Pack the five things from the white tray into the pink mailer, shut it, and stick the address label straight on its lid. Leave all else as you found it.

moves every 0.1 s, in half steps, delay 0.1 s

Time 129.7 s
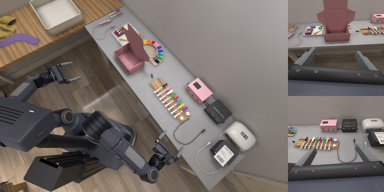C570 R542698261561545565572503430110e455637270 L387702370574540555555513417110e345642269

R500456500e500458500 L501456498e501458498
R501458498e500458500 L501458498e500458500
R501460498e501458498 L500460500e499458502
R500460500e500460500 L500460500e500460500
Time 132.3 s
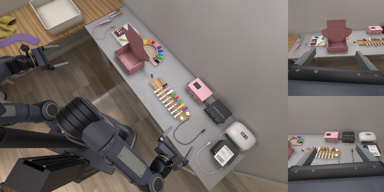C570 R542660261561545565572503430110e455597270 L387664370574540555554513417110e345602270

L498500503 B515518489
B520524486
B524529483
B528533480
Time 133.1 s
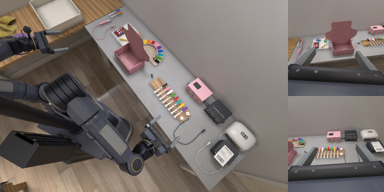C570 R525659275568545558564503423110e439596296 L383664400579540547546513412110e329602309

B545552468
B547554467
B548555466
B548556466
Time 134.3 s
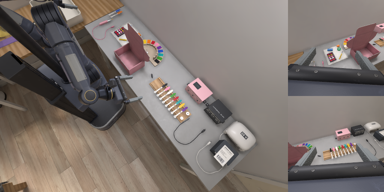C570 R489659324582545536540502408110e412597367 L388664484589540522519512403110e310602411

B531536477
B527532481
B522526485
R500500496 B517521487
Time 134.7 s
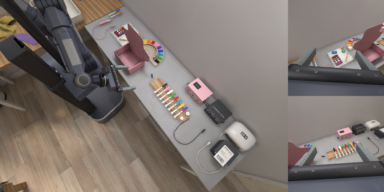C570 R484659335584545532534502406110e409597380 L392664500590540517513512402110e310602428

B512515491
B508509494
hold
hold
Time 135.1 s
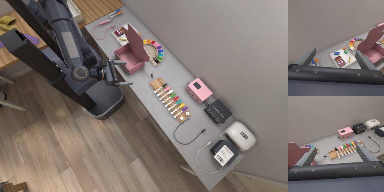C570 R481659340584545529531502405110e408597388 L394664509591540514510512401110e310602439

hold
hold
hold
hold
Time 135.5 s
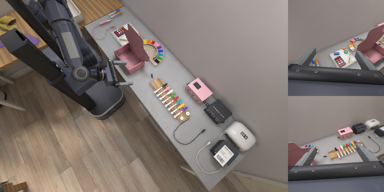C570 R481659340584545529531503405110e408597388 L394664508591540514510513401110e311602439

hold
L513520498499504509467
L525542496499508518500
L539564497498512527500
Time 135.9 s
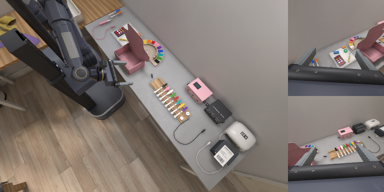C570 R481659340584545529531503405110e408597388 L397668508588545512507513401103e312601443

L544578496497516533500
L549584496495516536500
L546582497496516535500
L544578496497512533500
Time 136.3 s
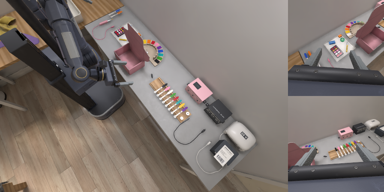C570 R481659340584545529531503405110e408597388 L406685507575566500492509401077e319600462

L544578496498508531500
L541574496498502524500
L540574495498498520500
L539574497498492515500
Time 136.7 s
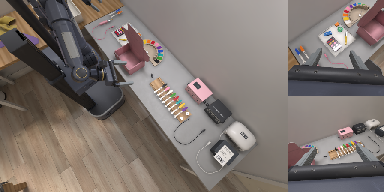C570 R481659340584545529531503405110e408597388 L415700507563578497488506401077e326602476

L537570496499486509500
L535570495498480503500
L534568497500474500500
L532566500500468496500
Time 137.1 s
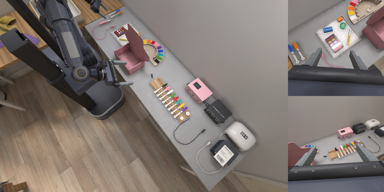C570 R481659340584545529531503405110e408597388 L423715506558581502498504400077e339606489

L531564499502466492500
L528564500501462491500
L531562499502460489500e560568568
L531562499502460489500e568576563
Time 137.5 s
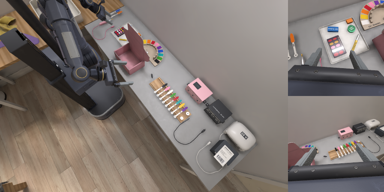C570 R481659340584545529531503405110e408597388 L431731506559578520528503404077e354620506

L531562499503462488500e573582554
L530564501503462488500e579590546
L528562500502464489500e578592534
L523550500502468492500
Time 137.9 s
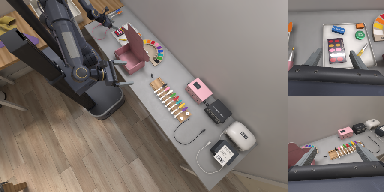C570 R481659340584545529531503405110e408597388 L436743506558573535550501413077e366634514

L514540499501474494500
L507520500502486497500
hold
L498498499
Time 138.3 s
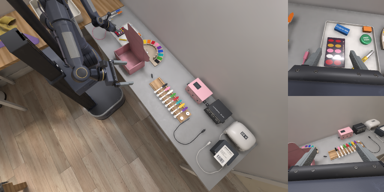C570 R481659340584545529531503405110e408597388 L439750506555571544563500422077e377647517

hold
hold
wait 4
L508508507
L517518515
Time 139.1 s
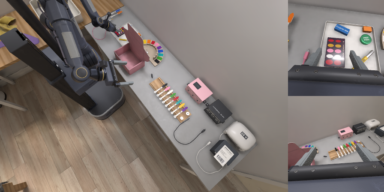C570 R481659340584545529531503405110e408597388 L440750507555571544563500422077e377647517

L525530521
L530536524
L527532521
L522526518
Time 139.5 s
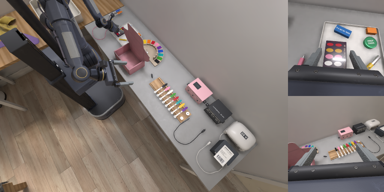C570 R481659340584545529531503405110e408597388 L446757511555571544563500422077e379652518

L517522515
L515520514501500498490
L511512509
L505506503
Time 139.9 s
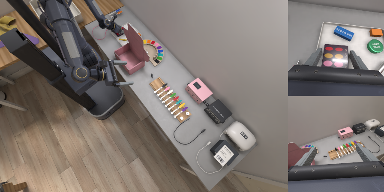C570 R481659340584545529531503405110e408597388 L449762514555571544563500422077e382657519

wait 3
L498500499500500500496
hold
hold
L498470499
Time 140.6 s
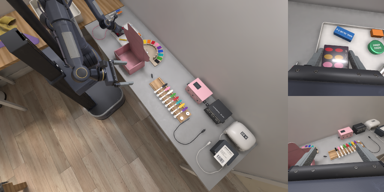C570 R481659340584545529531503405110e408597388 L450762515555570545563500422069e382658519

L497442494
L492432470499500502500
L484442444
L478448422498500503500
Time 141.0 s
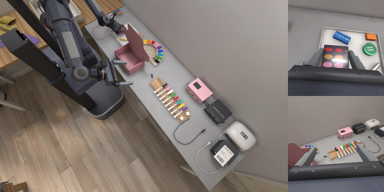C570 R481659340584545529531503405110e408597388 L449753512555571544563500422069e380650517

L473452410
L471456402498502503500e525458461
L475458400496502502500
L487462402496502502500
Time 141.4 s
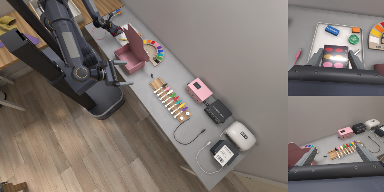C570 R481659340584545529531503405110e408597388 L444743494554573543562500422069e383641510

L502470406498502503500
L521480408497502505500
L537486408
L551492412498500503500
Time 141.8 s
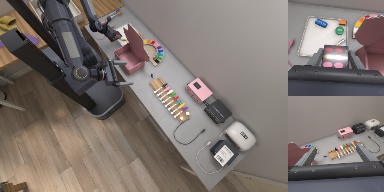C570 R481659340584545529531503405110e408596388 L445736474552575540561500421069e392636500

L561496411498502503500
L566500414496502502500
L569500413496502502500
L563502419496502502500
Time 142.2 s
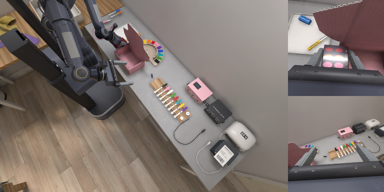C570 R481660340584545529531503405110e408596388 L459736453550577539561500420069e408640484

L557508427496502502500
L541528450
L525548477
L512564495
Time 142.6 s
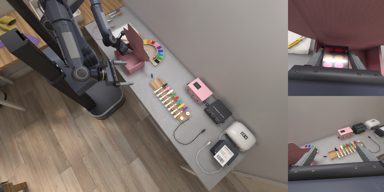C570 R481660340584545529531503405110e408596388 L470739441549579537560500420069e414645476

L507570504
L505572507e520556498
L503570506
L501554503
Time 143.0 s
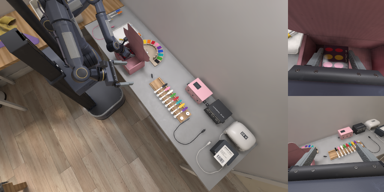C570 R481660340584545529531503405110e408597388 L472756441549579537560500420069e420659473

L499534502500500500512
L497516501
hold
hold
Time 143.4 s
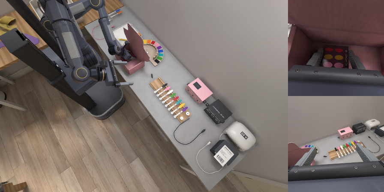C570 R481659340584545529531503405110e408596388 L473762441549579537560500420072e421662472

hold
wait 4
L496498500
hold
L497498501
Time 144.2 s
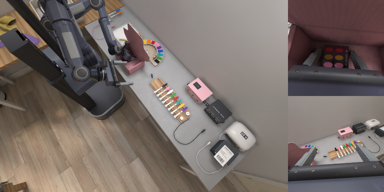C570 R481660340584545529531503405110e408597388 L473762441549579537560500420081e421663472

hold
L497492501
L491466495
L484436491
L479410485
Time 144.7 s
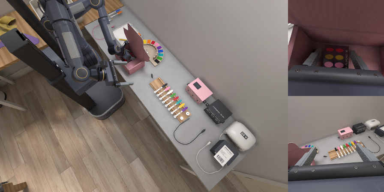C570 R482660340584545529531503405110e408597388 L472760441549579537560500420081e421661473

L471402486500502500460
L468416500501506498460
L466436522503514495460
L461462551502524492460
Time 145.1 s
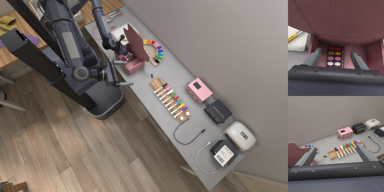C570 R481660340584545529531503405110e408597388 L466740439551578535557500418070e413644477

L458482573502532489462
L456496583502534489500e430482596
L456502583503534490500e425494597
L455508580503536490500e416502597
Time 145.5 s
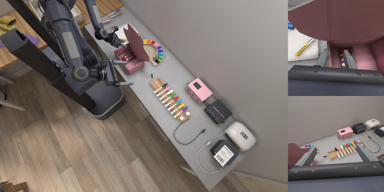C570 R481659340584545529531503405110e408597388 L459736452562574525540498408041e403639490

L457516577503536488500e411512594
L457524577503536488500e403528594
L457530577503536488500
L459534574503536488500
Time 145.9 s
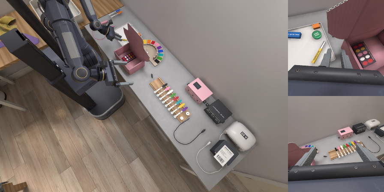C570 R481659340584545529531503405110e408597388 L450740469572569509515498401025e384642511

L459536574502536489500
L464532562503530490500
L471524546502522492500
L483512525500514496500
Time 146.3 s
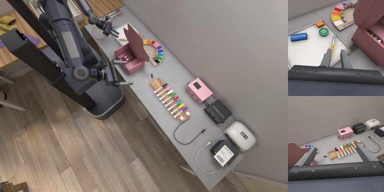C570 R481659340584545529531503405110e408597388 L442747484577563492490499400025e359653526

L495502509
hold
hold
hold
